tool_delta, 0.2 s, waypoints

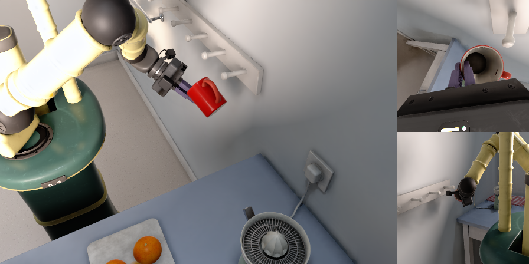R -30 616 762, 76 60 -24, 61 -79 -3, 8. Camera 831, -2 71 71, 100 3 0

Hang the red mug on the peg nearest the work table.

R512504496496503487492
